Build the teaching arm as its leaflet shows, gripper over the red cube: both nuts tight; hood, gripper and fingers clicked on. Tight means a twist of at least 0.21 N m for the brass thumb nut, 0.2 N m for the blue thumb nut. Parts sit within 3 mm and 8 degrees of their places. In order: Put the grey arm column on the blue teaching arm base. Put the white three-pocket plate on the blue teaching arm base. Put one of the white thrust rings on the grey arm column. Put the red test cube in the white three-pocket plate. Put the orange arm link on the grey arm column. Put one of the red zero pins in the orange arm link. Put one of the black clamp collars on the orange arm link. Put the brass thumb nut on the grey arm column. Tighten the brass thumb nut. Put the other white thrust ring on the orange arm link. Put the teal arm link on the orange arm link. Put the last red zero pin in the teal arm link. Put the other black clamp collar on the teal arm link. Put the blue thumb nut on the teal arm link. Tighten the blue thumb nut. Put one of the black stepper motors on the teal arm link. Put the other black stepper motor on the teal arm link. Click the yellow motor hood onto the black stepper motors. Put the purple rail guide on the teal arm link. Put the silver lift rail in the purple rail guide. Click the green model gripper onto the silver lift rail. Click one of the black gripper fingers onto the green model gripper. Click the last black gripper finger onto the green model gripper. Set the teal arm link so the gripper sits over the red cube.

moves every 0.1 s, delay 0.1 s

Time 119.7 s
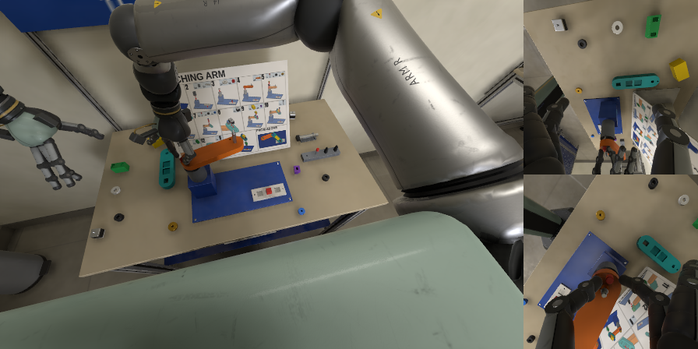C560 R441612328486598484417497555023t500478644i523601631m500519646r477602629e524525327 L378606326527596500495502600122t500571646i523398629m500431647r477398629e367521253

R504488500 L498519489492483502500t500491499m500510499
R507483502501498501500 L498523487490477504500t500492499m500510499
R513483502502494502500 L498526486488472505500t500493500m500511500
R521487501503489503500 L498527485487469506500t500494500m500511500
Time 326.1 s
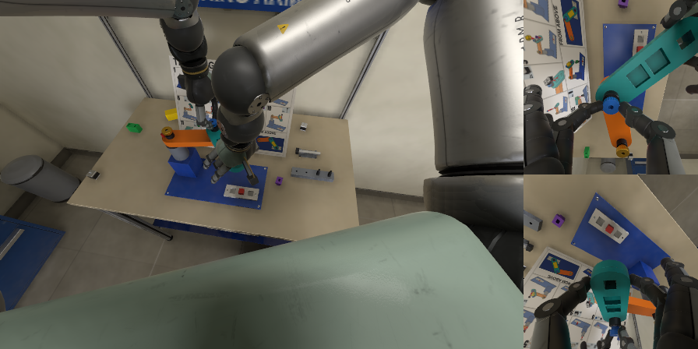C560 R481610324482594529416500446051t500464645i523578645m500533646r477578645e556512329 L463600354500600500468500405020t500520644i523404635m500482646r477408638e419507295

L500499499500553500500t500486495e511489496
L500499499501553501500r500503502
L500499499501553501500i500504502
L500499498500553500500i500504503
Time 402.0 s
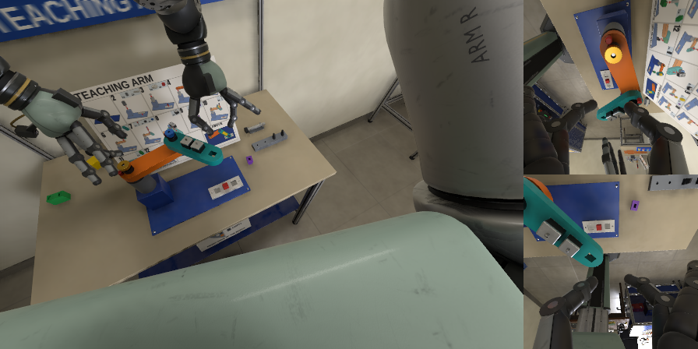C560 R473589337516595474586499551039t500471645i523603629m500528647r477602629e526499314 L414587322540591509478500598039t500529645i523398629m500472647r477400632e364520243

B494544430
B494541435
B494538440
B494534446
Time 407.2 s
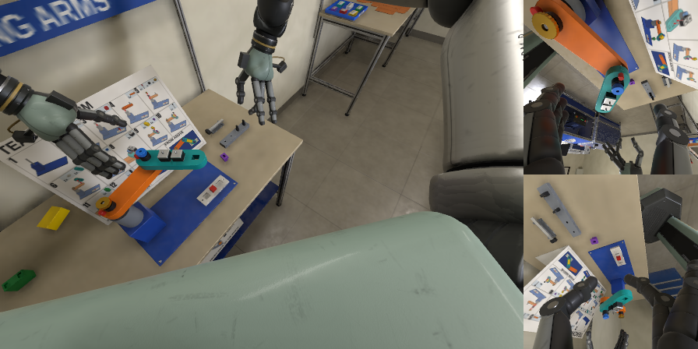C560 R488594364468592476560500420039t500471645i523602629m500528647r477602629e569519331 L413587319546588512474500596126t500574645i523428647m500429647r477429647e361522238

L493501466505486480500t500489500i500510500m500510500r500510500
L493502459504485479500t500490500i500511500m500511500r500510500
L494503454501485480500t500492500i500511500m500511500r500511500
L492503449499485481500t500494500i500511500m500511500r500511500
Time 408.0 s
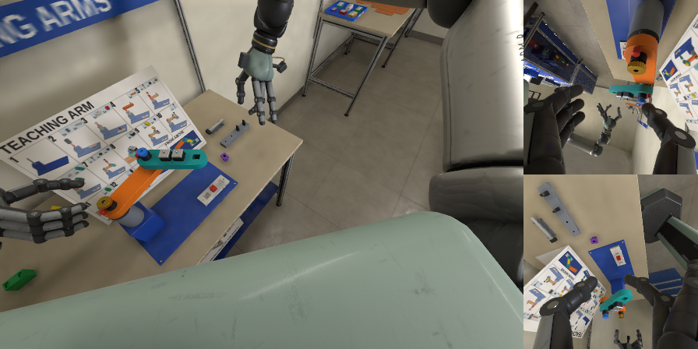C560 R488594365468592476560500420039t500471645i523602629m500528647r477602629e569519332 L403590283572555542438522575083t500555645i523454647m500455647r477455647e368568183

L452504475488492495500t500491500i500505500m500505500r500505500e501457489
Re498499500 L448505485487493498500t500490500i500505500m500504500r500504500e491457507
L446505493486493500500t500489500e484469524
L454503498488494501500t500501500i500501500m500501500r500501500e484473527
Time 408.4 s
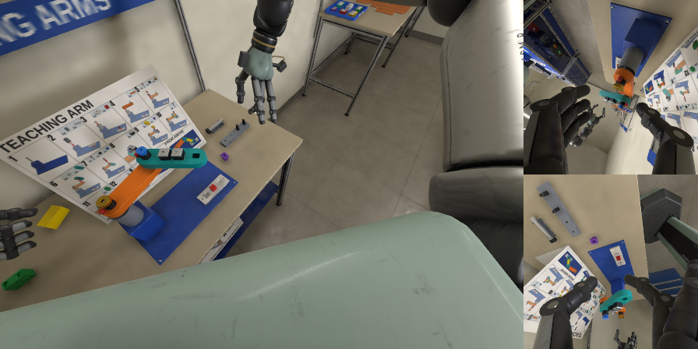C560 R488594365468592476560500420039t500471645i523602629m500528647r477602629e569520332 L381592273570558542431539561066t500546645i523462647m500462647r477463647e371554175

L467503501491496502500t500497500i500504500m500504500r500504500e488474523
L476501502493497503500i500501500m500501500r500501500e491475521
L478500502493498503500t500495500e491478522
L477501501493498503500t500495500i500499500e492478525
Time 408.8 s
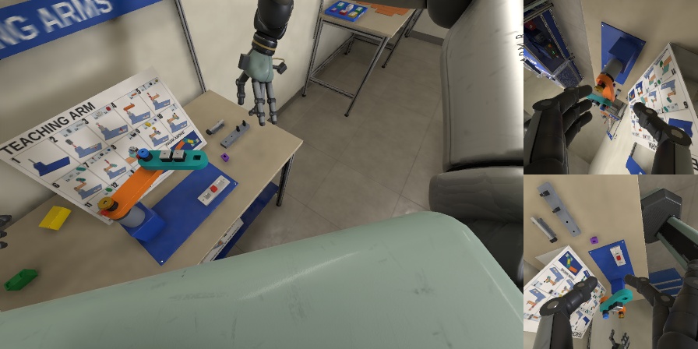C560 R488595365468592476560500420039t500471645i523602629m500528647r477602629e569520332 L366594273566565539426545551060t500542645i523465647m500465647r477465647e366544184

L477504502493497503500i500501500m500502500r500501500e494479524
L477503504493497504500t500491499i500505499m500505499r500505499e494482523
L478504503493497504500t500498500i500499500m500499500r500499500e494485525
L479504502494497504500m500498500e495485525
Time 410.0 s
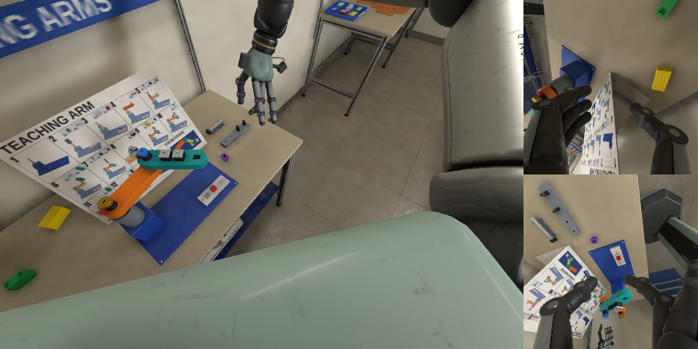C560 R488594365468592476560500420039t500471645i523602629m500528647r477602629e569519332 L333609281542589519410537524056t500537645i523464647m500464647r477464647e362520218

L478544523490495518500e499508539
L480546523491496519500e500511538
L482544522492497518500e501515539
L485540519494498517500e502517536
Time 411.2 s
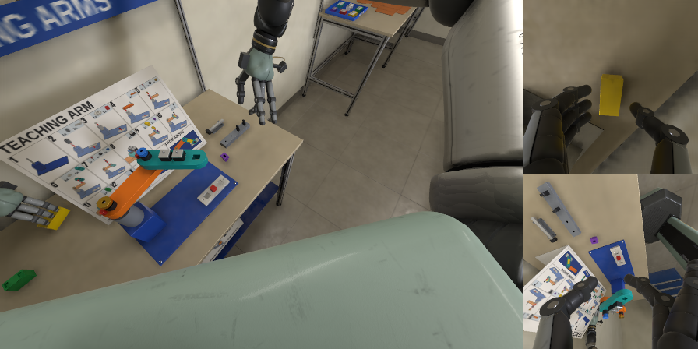C560 R488594364468592476560500420039t500471645i523602629m500528647r477602629e570519331 L317649297500600500401500512056t500537645i523464647m500464647r477464647e362533250

hold
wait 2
Le500504503
Le498508500
hold
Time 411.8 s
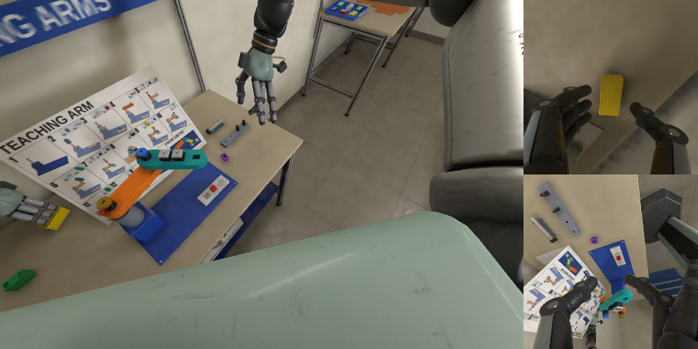C560 R488594364468592476560500420039t500471645i523602629m500528647r477602629e570519331 L317649297500600500401500512056t500537645i523464647m500464647r477464647e362533250

L501502500
L502506500
L502511501
L502515501
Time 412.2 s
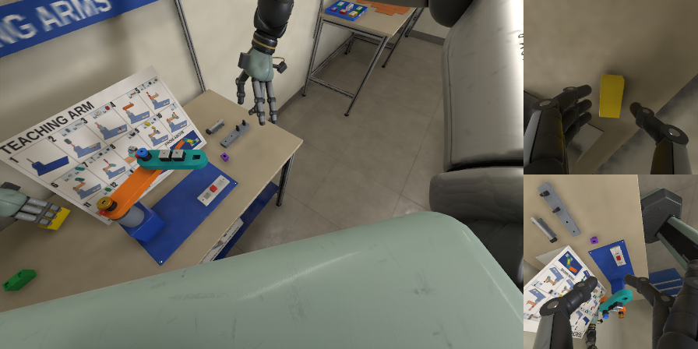C560 R488594364468592476560500420039t500471645i523602629m500528647r477602629e570519331 L317652297500600500401500512056t500537645i523464647m500464647r477464647e362535250

L502516501500500501500e506504518
L502512500e510495524
L503506499e510494522
L503503497e506498513
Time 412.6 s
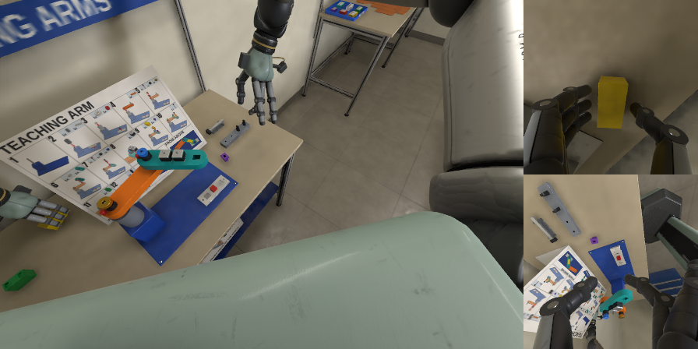C560 R488594364468592476560500420039t500471645i523602629m500528647r477602629e570519331 L317658298500600499401500512056t500537645i523464647m500464647r477464647e364536256

Le503501508
hold
hold
Lt500499500i500501500m500501500r500502500
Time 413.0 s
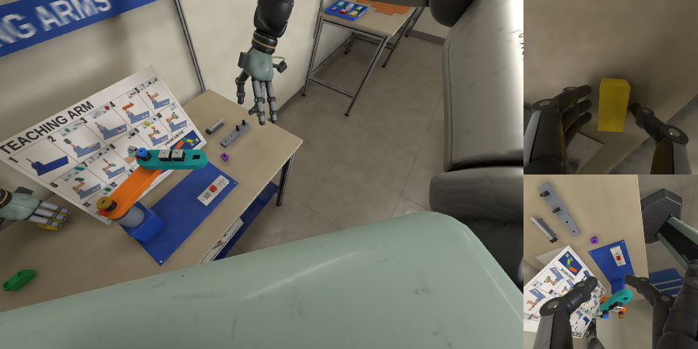C560 R488594364468592476560500420039t500471645i523602629m500528647r477602629e570519331 L317659297500600500401500512056t500537645i523464647m500464647r477464647e366534259

Lt500495500i500505500m500505500r500505500
hold
Lt500495500i500505500m500505500r500505500
Lt500495500i500505500m500505500r500505500
Lt500495500i500505500m500505500r500505500
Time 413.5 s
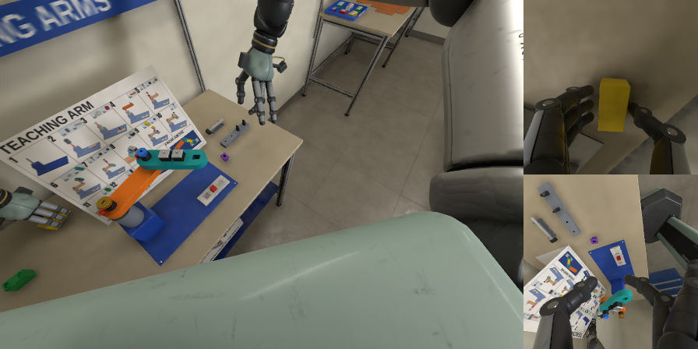C560 R488594364468592476560500420039t500471645i523602629m500528647r477602629e570519331 L317659297500600500401500512048t500534645i523468647m500468647r477468647e365534259

Lt500495500i500505500m500505500r500505500
Lt500495500i500505500m500505500r500505500
Lt500495500i500505500m500505500r500505500
Lt500498500i500505500m500505500r500505500
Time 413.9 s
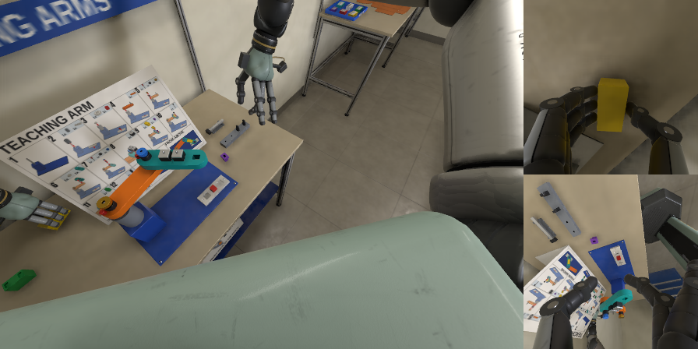C560 R488594364468592476560500420039t500471645i523602629m500528647r477602629e570519331 L317659297500600500401500512037t500529645i523474647m500474647r477474647e365534259

Lt500497499i500502499m500502499r500502499
Lt500486496i500506498m500506498r500507498
Lt500476491i500511496m500510496r500511496
Lt500472489i500513496m500513496r500513496
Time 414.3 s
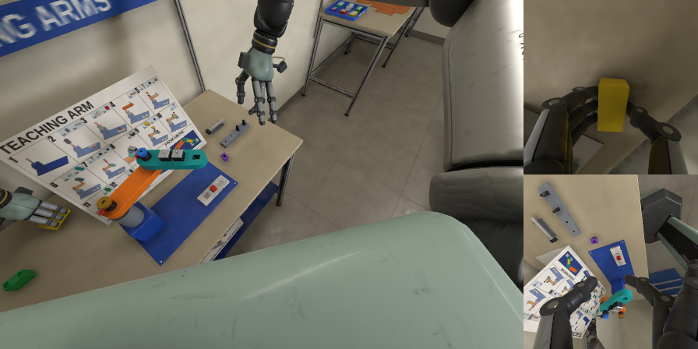C560 R488594364468592476560500420039t500471645i523602629m500528647r477602629e570519331 L317659297500600500401500512034t500527645i523476646m500476646r477476647e365534259

Lr500514496
L501496500i500514496m500514496
L500492500500500500500
L501488500
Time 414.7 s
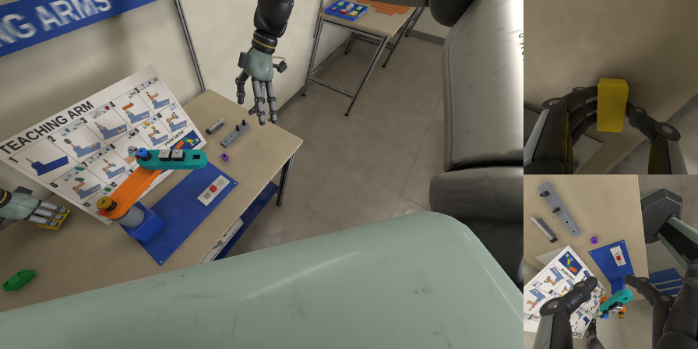C560 R488594364468592476560500420039t500471645i523602629m500528647r477602629e570519331 L317658297500600500401500512032t500526644i523476646m500476646r477476646e366534259

L501485500
L501485499
L501487499
hold
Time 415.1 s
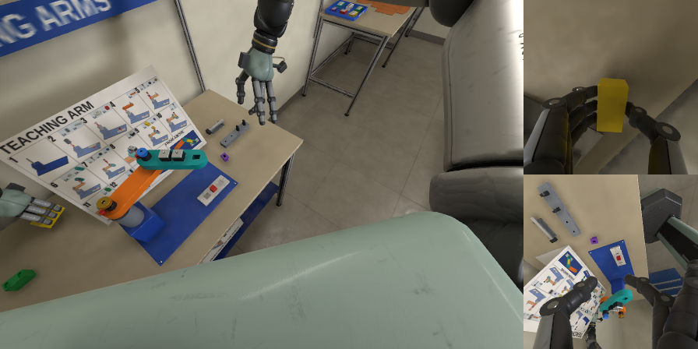C560 R488594364468592476560500420039t500471645i523602629m500528647r477602629e570519331 L317653298500600500401500512032t500526644i523476646m500476646r477476646e366530258

L502497499
hold
hold
L504493498500501500500
L507487496500502500500
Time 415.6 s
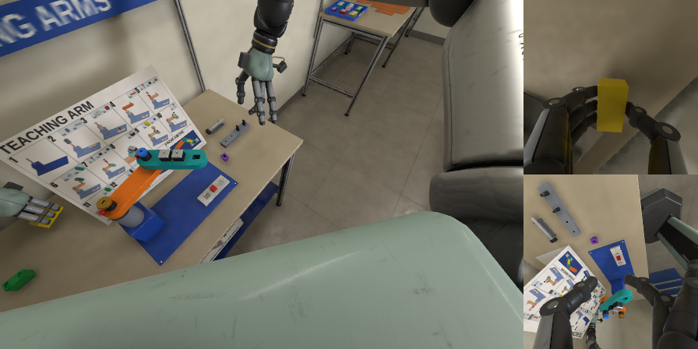C560 R488594364468592476560500420039t500471645i523602629m500528647r477602629e570519331 L317652298500600500401500512032t500526644i523476646m500476646r477476646e366529258

L512479494500504500500
L516472491500505500500
L520464490500507500500
L524458488499509500500
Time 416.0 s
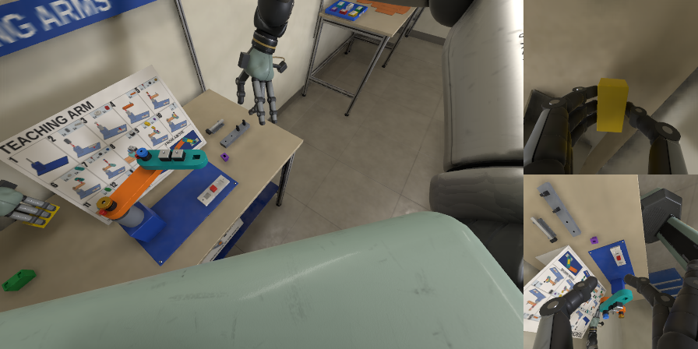C560 R488594364468592476560500420039t500471645i523602629m500528647r477602629e570519331 L322644295500600500402500518032t500526644i523476646m500476646r477476646e367520253

L526454487499511500500
L528451486499513500500e515462476
L528451486499514500500e512469468
L528451486499514499500e509476463
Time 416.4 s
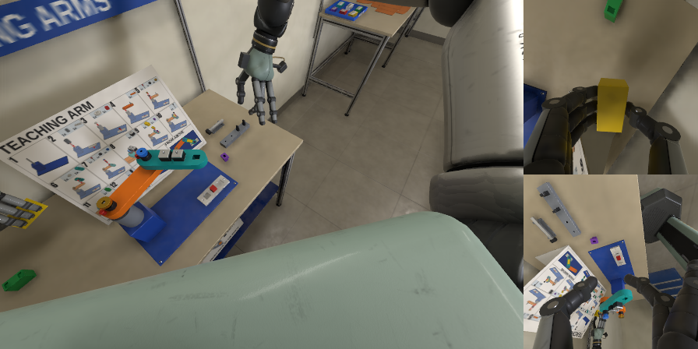C560 R488594364468592476560500420039t500471645i523602629m500528647r477602629e569519331 L332625290499600500406499534032t500526644i523476646m500476646r477476646e373502243

L530451487499515499500e508481463
L532452489499516499500e507486465
L538457496499516499500e507490473
L545464503499516499500e503497481
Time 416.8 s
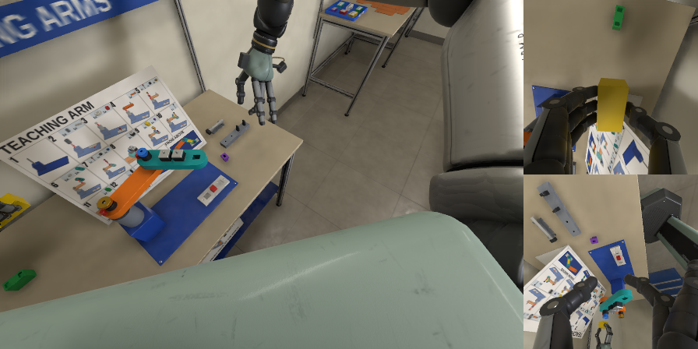C560 R488594364468592476560500420039t500471645i523602629m500528647r477602629e569519332 L345604286500600500416500555032t500526644i523476646m500476646r477476646e377493225

L550471510499517500500e502498493
L551479516499517500500e501499504
L552485520499517499500e501499514
L553490521499517499500e503496521
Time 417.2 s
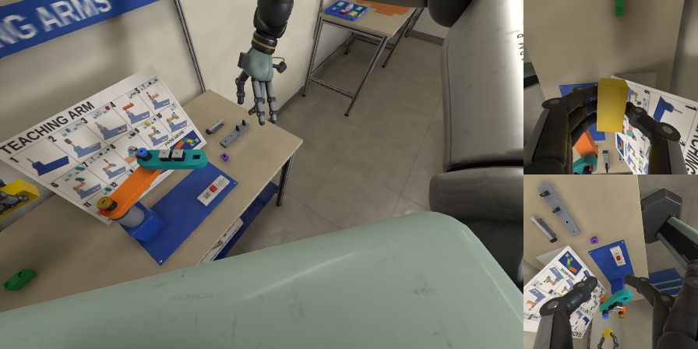C560 R488594365468592476560500420039t500471645i523602629m500528647r477602629e569519332 L365591290499600500433500574032t500526644i523476646m500476646r477476646e378492219

L552493523499516499500e501498526
L553495525500516499500e503499531
L552497526500516499500e503502534
L552498526500516499500e502505538
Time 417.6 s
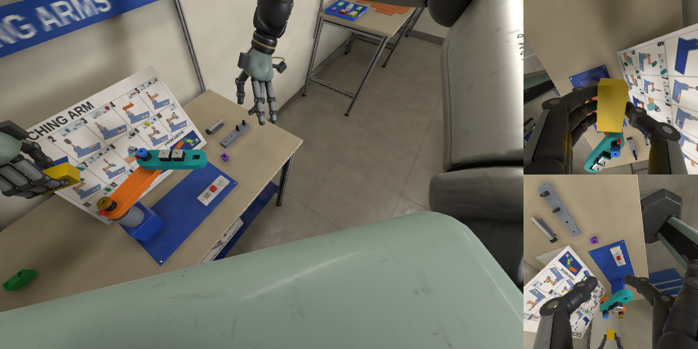C560 R488594364468592476560500420039t500471645i523602629m500528647r477602629e569519331 L388588300499600498453501588032t500526644i523476646m500476646r477476646e380491229

L551500526500515499500e503507541
L551500526500514499500e506508543
L550499526500513499500e511506543
L549499525500512499500e514506543
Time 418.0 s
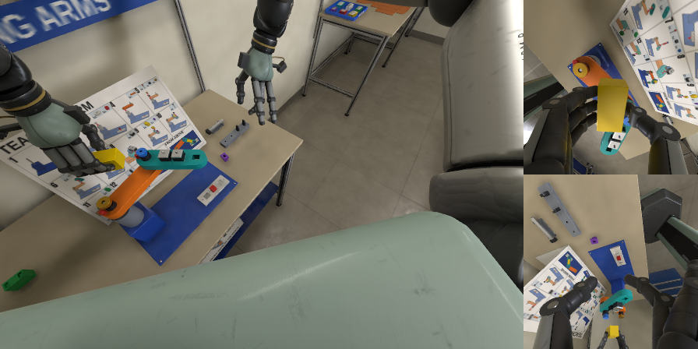C560 R488594364468592476560500420039t500471645i523602629m500528647r477602629e569519331 L409588312499600498475502597032t500526644i523476646m500476646r477476646e382493247

L544500523501510499500e516506538
L538500519501508499500e517506533
L532499515500506499500e511512530
L526499512500505499500e502524531
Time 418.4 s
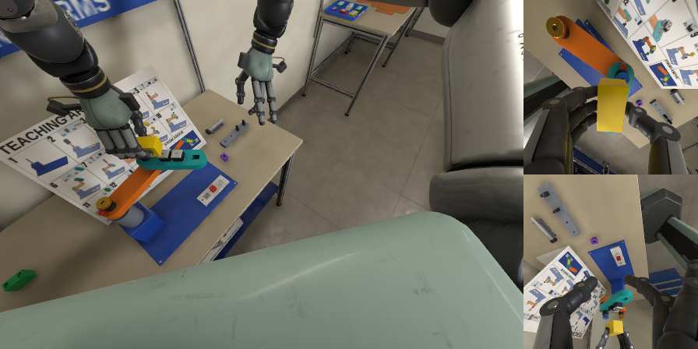C560 R488594364468592476560500420039t500471645i523602629m500528647r477602629e569519331 L428588323499600498490502600032t500526644i523476646m500476646r477476646e388495263

L518500509501504499500e497529528
L511500506e497525521
L506499502500501500500e499515513
L502499499
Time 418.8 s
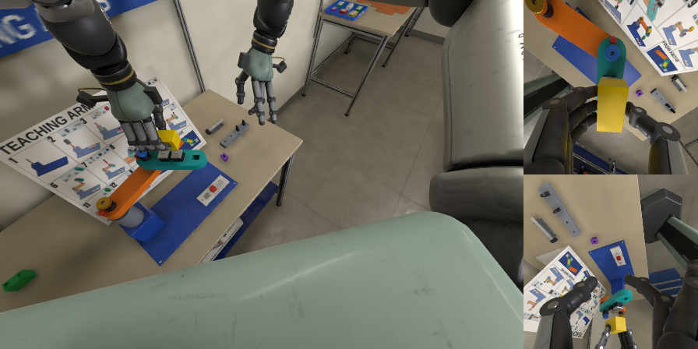C560 R488594364468592476560500420039t500471645i523602629m500528647r477602629e569519331 L437588327500600498496502600032t500526644i523476646m500476646r477476646e388505274

hold
hold
hold
hold
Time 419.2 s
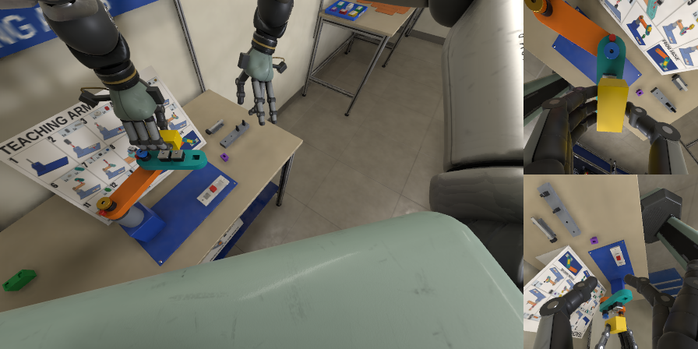C560 R488594364468592476560500420039t500471645i523602629m500528647r477602629e569519331 L437588327500600498497502600032t500526644i523476646m500476646r477476646e388506275

hold
hold
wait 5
L500503496
L500508494e499500498
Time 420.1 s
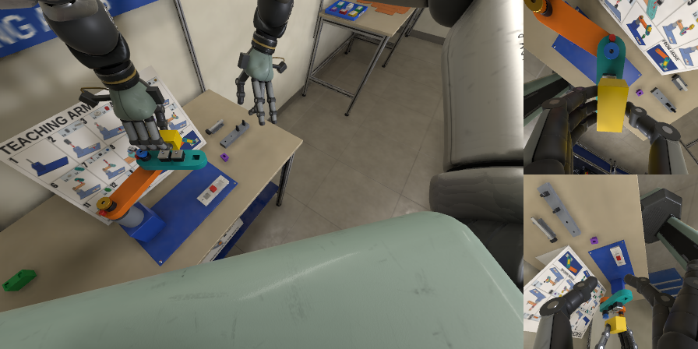C560 R488594364468592476560500420039t500471645i523602629m500528647r477602629e569519331 L437588327500600498497502600032t500526644i523476646m500476646r477476646e388506275

L499513494e501497498
L500514496e502496499
L500511498e502498501
L500508499e501501502
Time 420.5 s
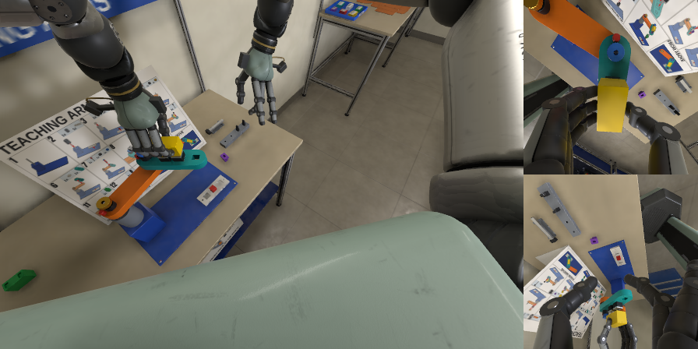C560 R488594364468592476560500420039t500471645i523602629m500528647r477602629e569519331 L437593326500600498496502600032t500526644i523476646m500476646r477476646e388505274

L501506499e501502503
L501505498
hold
hold
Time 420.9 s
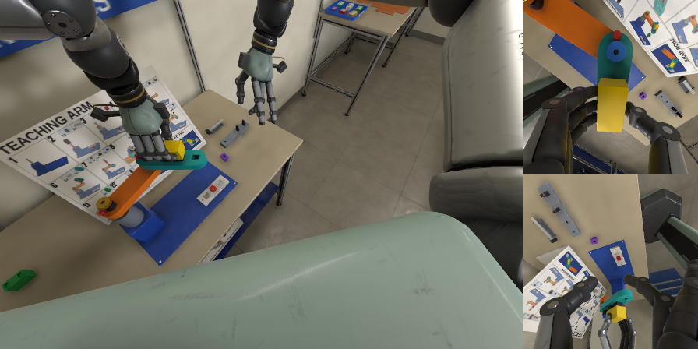C560 R488594364468592476560500420039t500471645i523602629m500528647r477602629e569519331 L437597326500600498497502600032t500526644i523476646m500476646r477476646e388505274

L500499499
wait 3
L500502499
L500505498
L500506498
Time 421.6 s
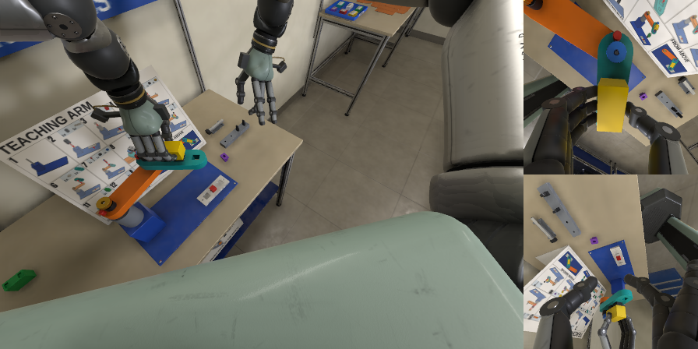C560 R488594364468592476560500420039t500471645i523602629m500528647r477602629e569519331 L437597326500600498497502600032t500526644i523476646m500476646r477476646e388506274

L500505499
L501503499
hold
hold
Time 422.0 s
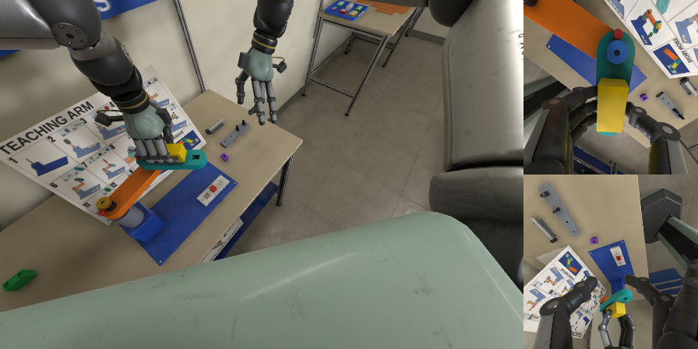C560 R488594364468592476560500420039t500471645i523602629m500528647r477602629e569519331 L437600326500600498496502600032t500526644i523476646m500476646r477476646e388507275

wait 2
L500500499t500470487i500517495m500516495r500517494
L500502499m500517495r500518494
L500504498t500469487
L500506498
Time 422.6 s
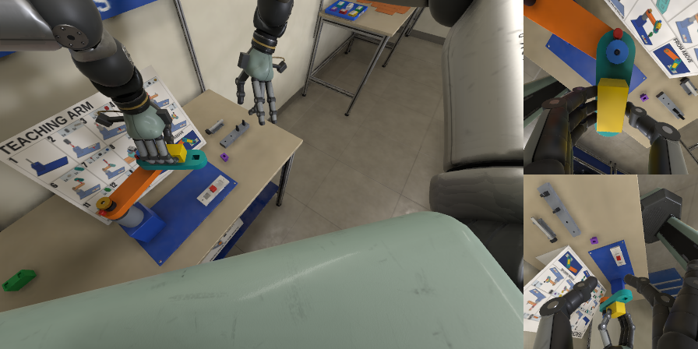C560 R488594364468592476560500420039t500471645i523602629m500528647r477602629e569519331 L437600326500600498497502600032t500526644i523476646m500476646r477476646e388507275

L499508498
L499510498
L499512498
L499513498
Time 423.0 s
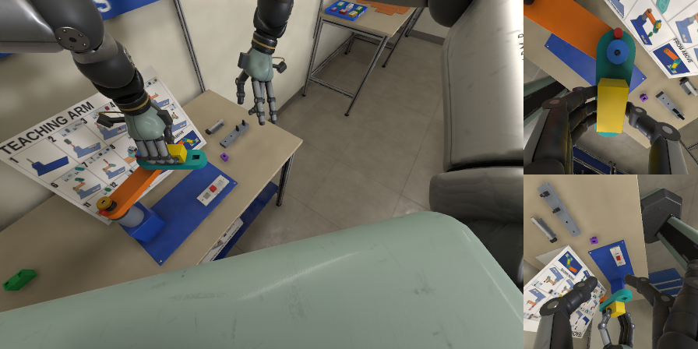C560 R488594364468592476560500420039t500471645i523602629m500528647r477602629e569519332 L437601326500600499497501600032t500526644i523476646m500476646r477476646e387507276

hold
hold
L499512498
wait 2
L499507498
L499503498
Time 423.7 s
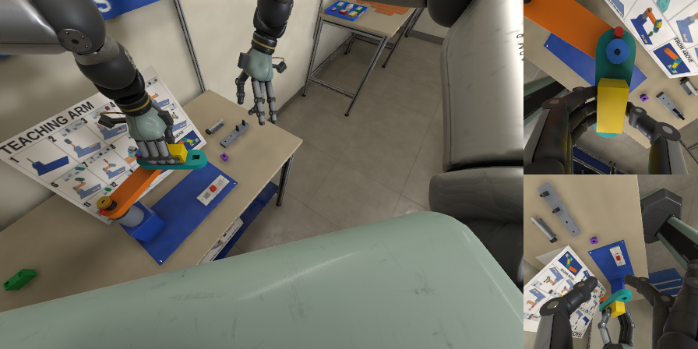C560 R488594365468592476560500420039t500471645i523602629m500528647r477602629e568519332 L437601327500600499497501600032t500526644i523476646m500476646r477476646e387508276

L500502499
L500500499
L500498499
L500496499
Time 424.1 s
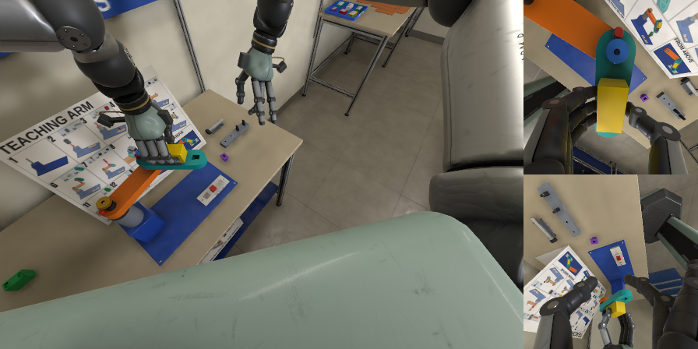C560 R488594364468592476560500420039t500471645i523602629m500528647r477602629e569519331 L437601326500600498497502600032t500526644i523476646m500476646r477476646e388507276

hold
hold
L501497498
hold
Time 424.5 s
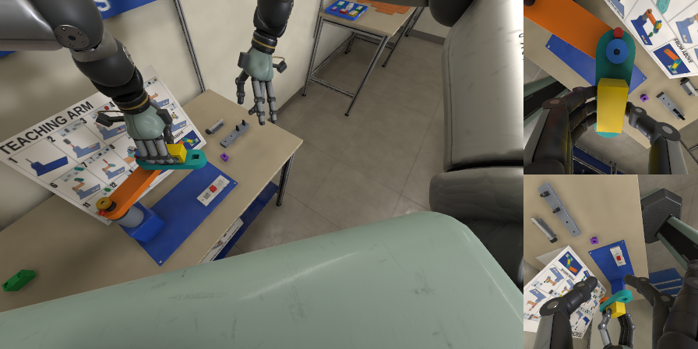C560 R488594364468592476560500420039t500471645i523602629m500528647r477602629e569519331 L437600326500600498497502600032t500526644i523476646m500476646r477476646e388506275

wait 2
Rt500497501m500502501
Rt500486504m500513503
Rt500473504m500530503
Rt500463501m500540500
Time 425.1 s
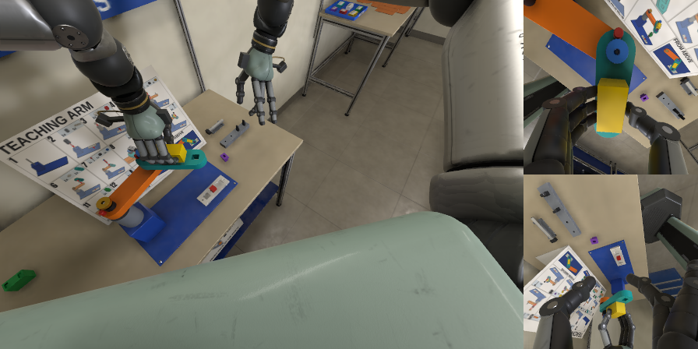C560 R488594364468592476560500420052t500465647i523602629m500534649r477602629e569519331 L437600326500600498497502600032t500526644i523476647m500476646r477476646e388506275

Rt500466498m500534497
hold
Rt500485496
hold
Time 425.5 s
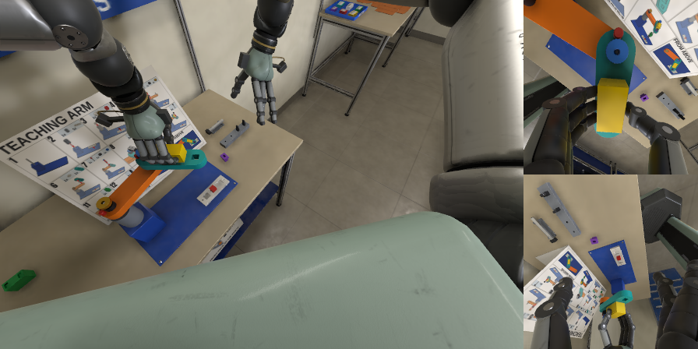C560 R488594364468592476560500420124t500430647i523602629m500572648r477602629e569519331 L437600326500600498497502600032t500526644i523476647m500476646r477476646e388506275

hold
R499503499500502499500t500501499m500497499 Lt500484495i500509498m500509498r500509498
R497508499499504498500t500506499m500494499 L500499499t500499500i500501500m500501500r500501500
R493514499499507497500t500509500m500491500 Lt500501500i500499500m500499500r500499500
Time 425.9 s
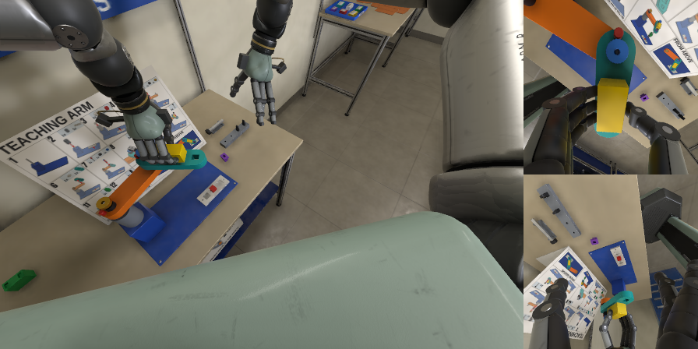C560 R487595364469592476559499419126t500427645i523602629m500571647r477602629e569519331 L437600326500600498497502600033t500526644i523476647m500476647r477476647e388506275

R491520499499510495500t500510500m500490500
R488525498498515493500t500510500m500490500 Lt500500499i500499500m500499500r500499500
R485529499498520491500t500508500m500489500 Li500499500m500499500r500499500
R483533499498524489500t500506500m500489500 Lt500504500i500495500m500495500r500495500
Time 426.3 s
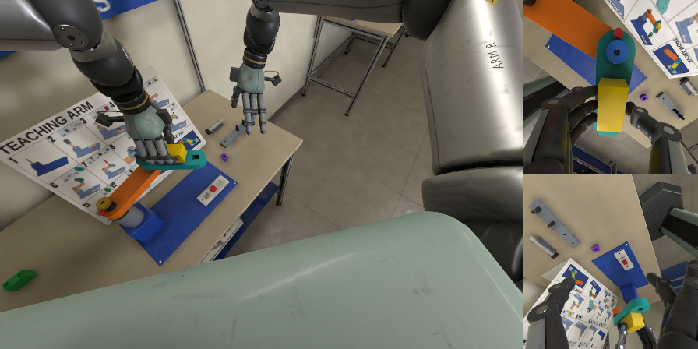C560 R482605364473594479542492410104t500438646i523602629m500559647r477602629e564524333 L437600326500600498497502600037t500528645i523474647m500474647r477474647e388506275

R483535499498528488500t500506500m500489500 L500498498t500507500i500494500m500494500r500494500
R482537499499531488500t500506499m500489498 L500495498
R482536499500532489500t500507499m500489494 L500490499t500504501
R482536499501532489500t500508499m500489490e464518499 L497485499500500499500t500501501
